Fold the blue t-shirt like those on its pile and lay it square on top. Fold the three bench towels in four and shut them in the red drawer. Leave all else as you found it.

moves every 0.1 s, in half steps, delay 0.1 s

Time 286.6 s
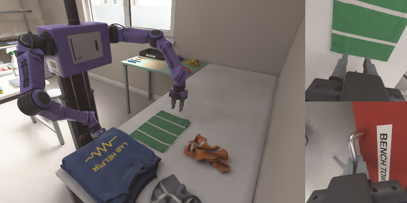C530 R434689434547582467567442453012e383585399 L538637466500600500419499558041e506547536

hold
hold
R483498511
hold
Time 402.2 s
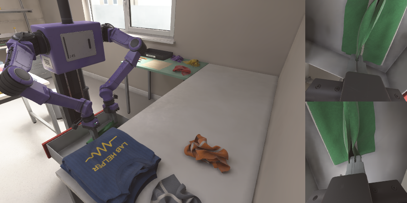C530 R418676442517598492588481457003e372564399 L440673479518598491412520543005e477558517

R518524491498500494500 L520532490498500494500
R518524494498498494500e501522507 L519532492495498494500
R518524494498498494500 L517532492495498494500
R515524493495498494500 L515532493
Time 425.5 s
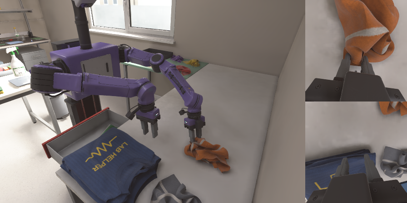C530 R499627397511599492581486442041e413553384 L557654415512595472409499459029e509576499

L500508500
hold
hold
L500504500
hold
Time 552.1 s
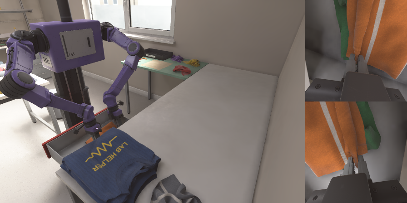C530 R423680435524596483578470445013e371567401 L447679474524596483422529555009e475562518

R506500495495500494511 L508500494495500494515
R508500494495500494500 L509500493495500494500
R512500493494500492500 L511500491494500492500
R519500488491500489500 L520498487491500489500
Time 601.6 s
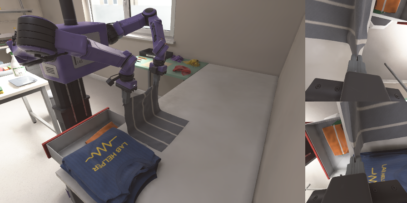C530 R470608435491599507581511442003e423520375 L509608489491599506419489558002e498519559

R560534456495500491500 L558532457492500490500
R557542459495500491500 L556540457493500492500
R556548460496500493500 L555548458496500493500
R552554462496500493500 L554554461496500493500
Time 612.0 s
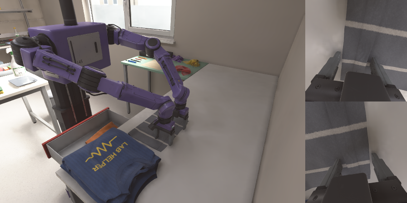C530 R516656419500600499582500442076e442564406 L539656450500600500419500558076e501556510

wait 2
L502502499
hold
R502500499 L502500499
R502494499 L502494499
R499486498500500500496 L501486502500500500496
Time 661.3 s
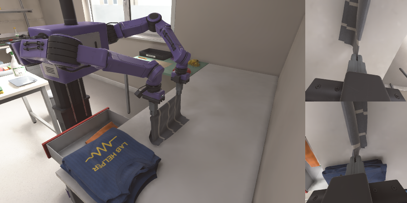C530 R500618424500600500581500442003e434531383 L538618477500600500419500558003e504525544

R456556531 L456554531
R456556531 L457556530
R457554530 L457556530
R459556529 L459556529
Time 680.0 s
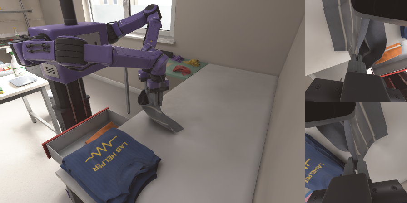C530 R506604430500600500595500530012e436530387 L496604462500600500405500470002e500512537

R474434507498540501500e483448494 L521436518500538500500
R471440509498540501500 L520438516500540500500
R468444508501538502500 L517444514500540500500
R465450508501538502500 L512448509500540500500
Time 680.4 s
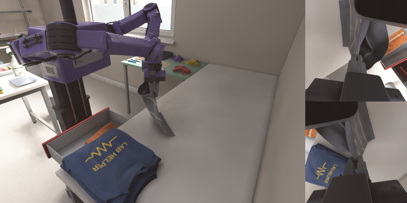C530 R502593432500600500600500505011e433520386 L500593465500600500400500494002e499511544

R465454508501538502500 L508454507502538499500
R461460508500540500500 L504460503502538499500
R458464507500540500500 L499464498500540500500
R455468504500538500500e468462488 L494468494501540502500e501504502
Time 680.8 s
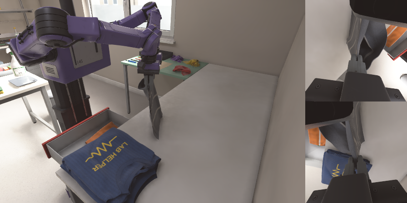C530 R495585433501600500598499481011e428511385 L501585466500600500402500518002e498510547

R449468503501538502500e465464487 L491470489500540500500
R445472500501538502500e462464485 L487474484500538500500
R442476498501538502500e458460486 L485476481500538500500
R442480498499536503500e459464488 L482480480500536500500
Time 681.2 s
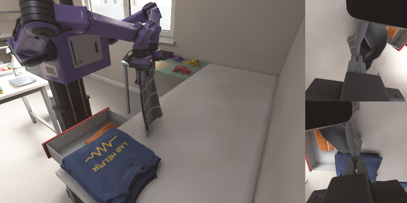C530 R486580433500600500591500458010e421505382 L499580463500600500409500541002e498510546

R446484498499532503500 L480484481500532500500
R456490499499524503500 L484490484500526500500
R469494497500518500500 L486494487500518500500
R481498499 L493498492500510500500
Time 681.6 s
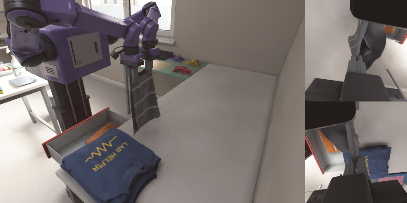C530 R477578433500600500582500443009e415500381 L496578460500600500417500556002e498510543

R493498499
hold
hold
hold
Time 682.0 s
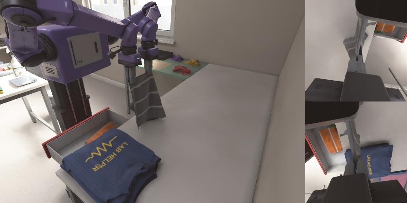C530 R476578433500600500581500442009e414499380 L496578460500600500418500558002e498510542

hold
hold
R513498502 L511498503
R526496506 L526496506
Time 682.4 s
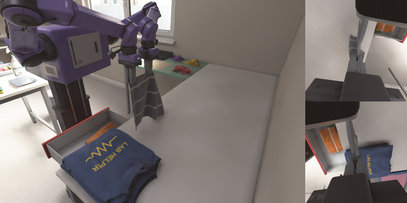C530 R477578433500600500581500442009e415499381 L496578460500600500418500558002e498510543

R547496511 L547496511
R562496514 L563496515
R578496517 L578496517
R586496519e558526543 L588496518e507520512
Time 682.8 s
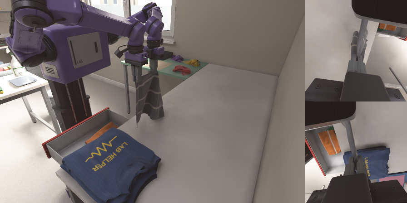C530 R487577435499600500581501442009e421501386 L506577462500600500418500558002e499511545

R589496517 L589496517e508522507
R588498515 L588498515e509522504
R587500514 L587498514
R586500512 L586500512
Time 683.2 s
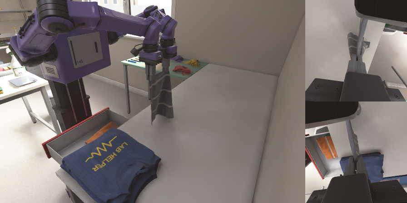C530 R502576438499600500581501442009e432507395 L522576465499600500418499558002e500515546

R590504510 L588504511
R593508508 L590508510
R588512506 L584512508
R575516504 L573514508
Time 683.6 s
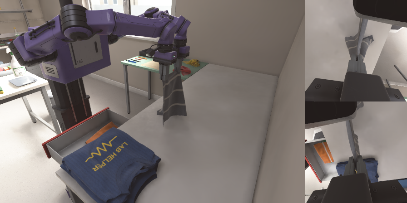C530 R518578440499600501581501442009e441516408 L538578467499600500418499558002e502517542

R546520504 L546518504
R515522503 L515522503e506520499
R489528504 L488528502
R472534506 L472534506
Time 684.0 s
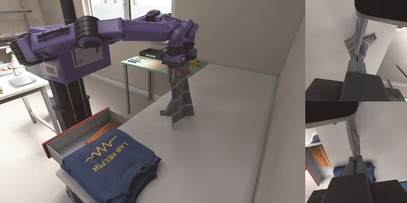C530 R524582441500600500581500442009e444521413 L543582468500600500418500558002e503521541

R465540510e491494464 L465540510
R462544514 L462544514
R461546517 L462546519
R460548519 L460548519
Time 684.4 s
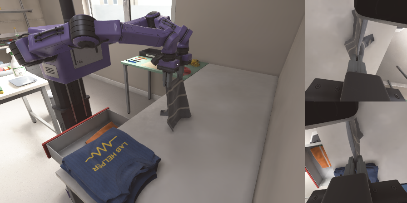C530 R517589443500600500581500442009e442520407 L537589470500600500418500558002e503523546

R459550520 L458550523
R456552524 L456552524
R456552524 L454552525
R455554527 L455554527e497522531
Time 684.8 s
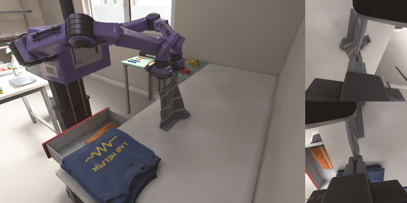C530 R510599447500600500581500442009e441519405 L529599474500600500418500558002e502525552

R457554526 L455554527e498526529
R458554528e501510493 L459554525
R459554525 L460554527
R461554524 L461554524
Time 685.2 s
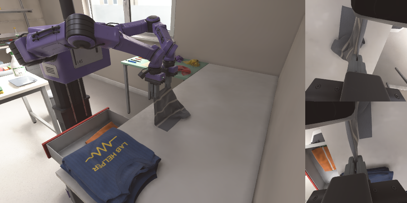C530 R502608452500600500581500442009e441520404 L521608479500600500418500558002e502529557

R461554524 L462554526
R462554526 L463554525
R462556526 L463554525
R463554525 L463554525
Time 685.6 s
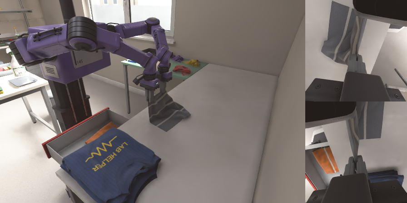C530 R495620457500600500581500442009e442522405 L514619484500600500418500558002e501533560

R469550522e508518510 L467550523
R472544520e507518508 L470546521
R479534516e505516504 L478536514
R483526511 L483526511
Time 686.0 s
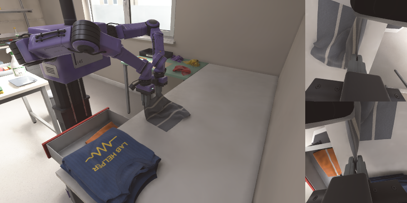C530 R490627460500600500581500442009e444525407 L509627487500600500418500558002e500536562

R489514506
hold
hold
hold
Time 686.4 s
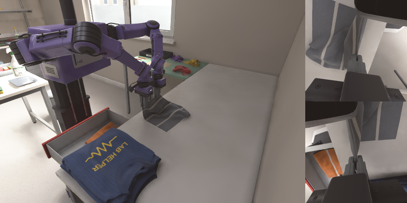C530 R489628461500600500581500442009e444526408 L508628488500600500418500558002e500536563

R500504500 L499504498
R500508500 L497510499
R496516497 L495516498
R494520497 L494522497e504514491
R489526492 L489526492e506514490
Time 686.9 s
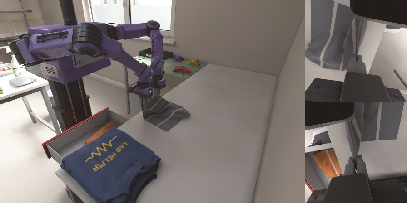C530 R488631460500600500581500442009e444527408 L507631487500600500418500558002e501537562

R484528488 L485530490e507514484
R481530483 L481528483e509514479
R477530479 L477528479
R471528473 L472526470
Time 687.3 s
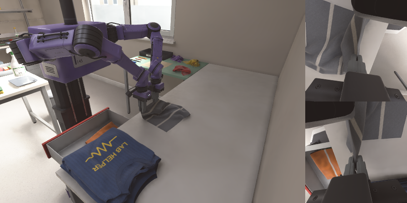C530 R485636458500600500581500442009e444528407 L505636485500600500418500558002e502540558

R465524465 L466526466
R461524462 L463526461
R461526458e490500469 L461524458
R462526459 L462526459
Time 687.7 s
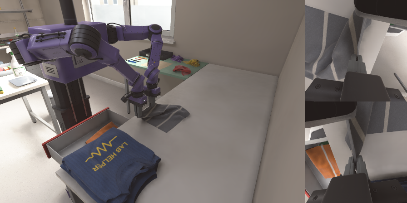C530 R479641451500600500581500442009e443527403 L498641478500600501418500558002e505542549

R463528461 L461528462
R462530464 L462530464
R463530466 L463530466e504522454
R466530466 L466530466e502528453
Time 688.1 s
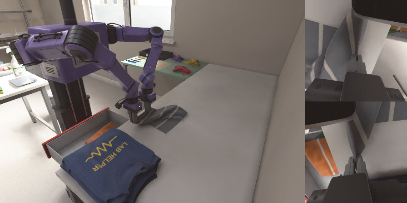C530 R472647444500600500581500442009e442528398 L491647471500600501418500558002e506545540

R467528468 L467528468e500528459
R470528471 L472526470
R473524476 L475524475
R479522479 L478520480
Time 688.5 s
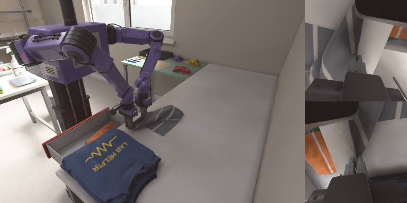C530 R467651439500600500581500442009e441529396 L486651466500600500418500558002e506549533

R482518485 L483518486
R487514489 L488514491
R492508493 L492510493
hold
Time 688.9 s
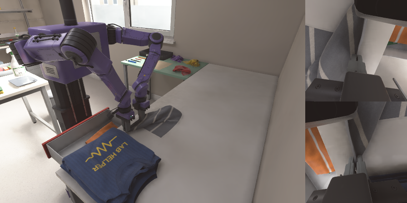C530 R465654437500600500581500442009e440529395 L484654464500600500418500558002e506551530

hold
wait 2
L500500500500500500510
L500500500500500500504
hold
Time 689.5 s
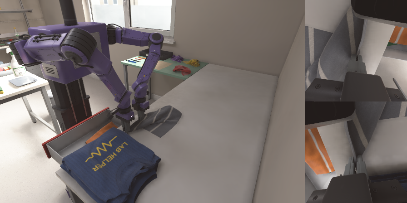C530 R464654437500600500581500442009e440529395 L484654464500600500418500558012e506551529

L498500501500500500507
hold
hold
L498500501500500500511
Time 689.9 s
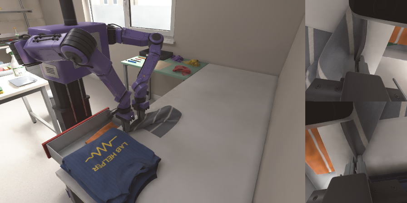C530 R465654437500600500581500442009e440529395 L483654464500600500418500558012e506551529

hold
L499498503500500500507
L502492504
L505480504500500500505
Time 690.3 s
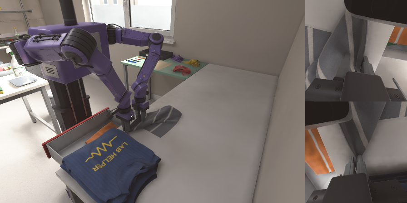C530 R465654437500600500581500442009e440529395 L483654464500600500418500558030e506551530

L510464506
L516446507e503472526
L522442511
L527446515500500500503
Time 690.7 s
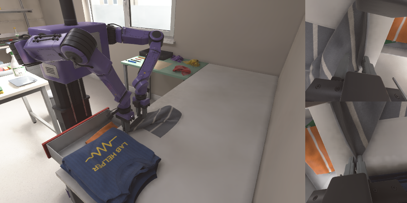C530 R465654437500600500581500442009e440529395 L485647465500600500418500558035e506546534

L534454520
L542458522
L552460528
L561462532501500502503e493482554
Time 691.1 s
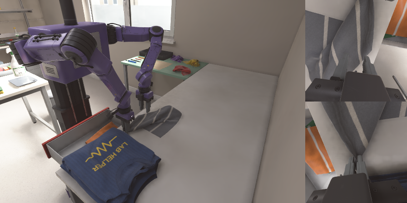C530 R464654437500600500581500442009e440529395 L492639469500600500418500558038e506541541

L570464539e491484558
Re499506494 L578464542e486488558
L586468548e486486558
L592470550e485492552
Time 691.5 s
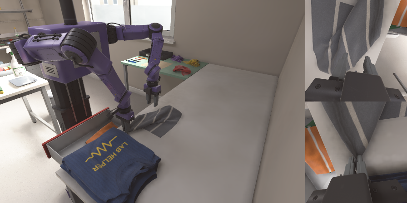C530 R465654437500600500581500442009e440530395 L504632476499600500418499558041e504538552

L592474552e485492547
L588478548502500499503e488498536
R500500500 L575484541
L556490531
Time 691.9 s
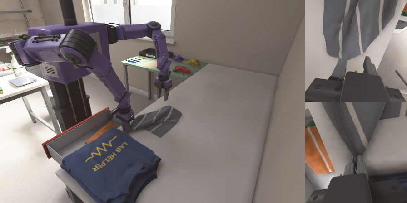C530 R465654437500600500581500442009e440530395 L520627485499600500419499558044e502537559

L534496520
L516496509
hold
hold
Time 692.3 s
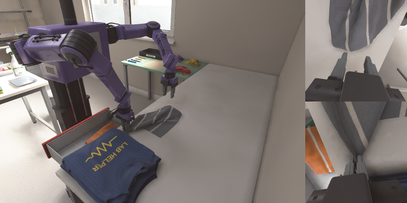C530 R465654437500600500581500442009e440530395 L526626488500600501419499558044e501537560

hold
R501492502 L500500500496500502500
R503486501 L502498504495500503503
R506474503 L506496506489500506500
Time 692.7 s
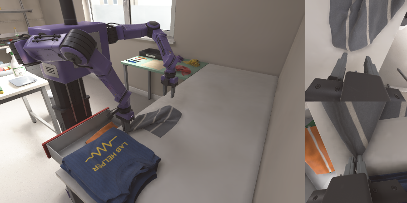C530 R465653437500600500581500442009e440529395 L527626488499600499418499558047e501537561

R509464504 L507494508486500508500
R515452506 L508492510483500511500
R517444506 L509490511483500514504
R522440506 L510488510483500514500
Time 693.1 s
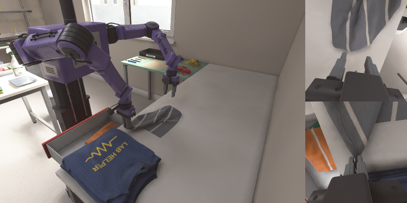C530 R467645438500600500581500442009e439524394 L528625490493599490419500558051e499539566

R524436507e484470488 L511488508482500512500
R527432508e483474486 L511488508482500512500
R531428510 L509488509482500512505
R538424511 L510488510483500514500
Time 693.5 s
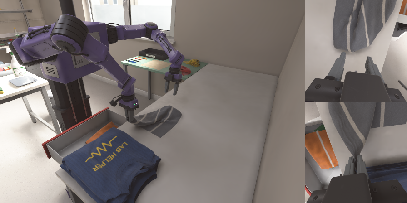C530 R472633439500600500581500442009e436518392 L530623492485597479419500558056e497540570

R542424514 L512486509482500512503
R545422516 L512486509483500511500
R547420515 L511486508483500511500
R546418513e494480506 L511486508484500513500
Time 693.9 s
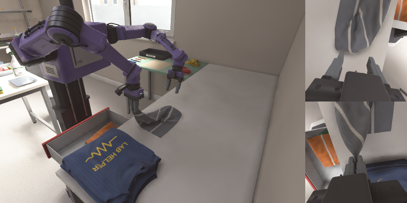C530 R480619442500600500581500442009e434513393 L532620493478592469419500558059e495541572

R545418512 L509486504483500514505
R543420511 L507486501482500512500
R540420510 L504488500483500511500
R536422508 L502490499483500511500
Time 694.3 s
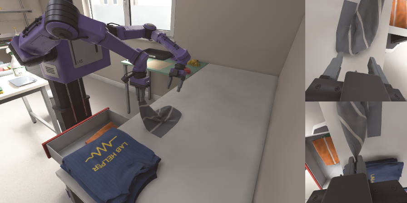C530 R487605444500600500581500442009e433509395 L533618494471587459419500558064e495542573

R532424505e493482508 L504488498485500510500
R530424504e495486507 L503490496485500510500
R529426502 L502490495485500510503
R527424503 L500492496485500510500
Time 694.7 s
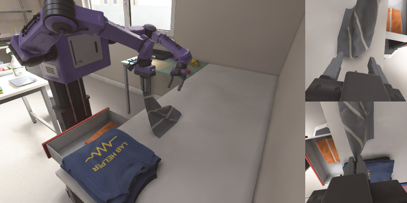C530 R493591445500600500581500442009e431505396 L534616493465580452419500558067e495543573

R526426502 L500490496485498510500
R524426503 L500492496485500510500
R523428501 L500492496485500510500
R521434500 L500492496487500509500
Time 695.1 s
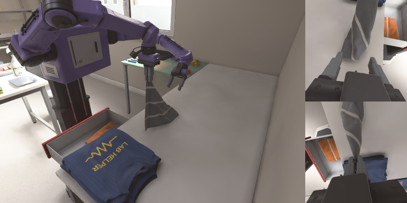C530 R498578445500600500581500442009e430502399 L534615493460573444419500558067e495545572

R518440499e500492512 L498494496489500509503
R512454500 L499496498492500507500
R509466500 L499498498493500504500
R504482500
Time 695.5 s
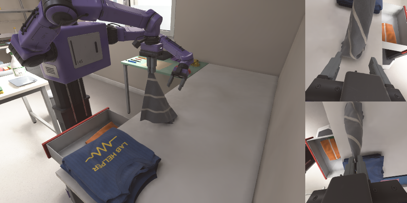C530 R500569445500600500581500442009e430500401 L534614492457568440419500558070e495546572

R502492499
L500498500
hold
hold
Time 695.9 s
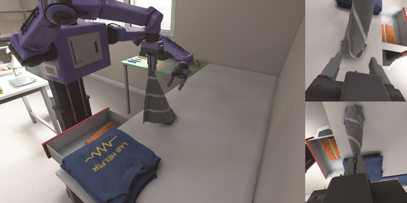C530 R501568445500600500581500442009e430500401 L534614492457567440419500558070e495546572

hold
hold
hold
hold
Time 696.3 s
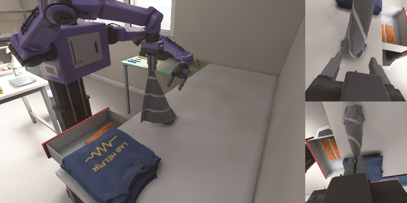C530 R501568445500600500581500442009e430500401 L534614492457567440419500558070e495546572

hold
hold
hold
hold
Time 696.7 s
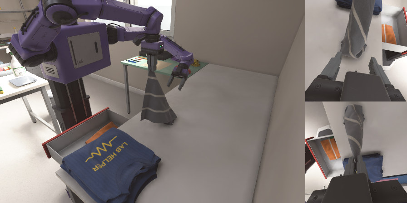C530 R501568445500600500581500442009e430500401 L534614492457567440419500558070e495546572

hold
hold
hold
hold
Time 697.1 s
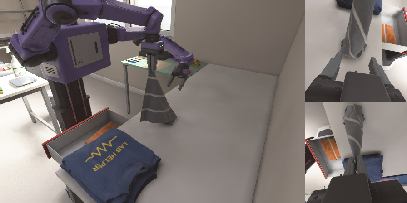C530 R501568445500600500581500442009e430500401 L534614492457567440419500558070e495546572

hold
hold
hold
hold
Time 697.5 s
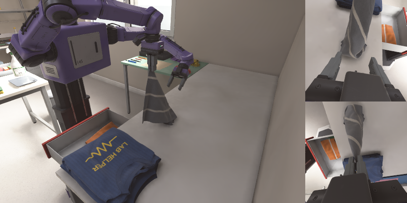C530 R501568445500600500581500442009e430500401 L534614492457567440419500558070e495546572

hold
hold
hold
hold
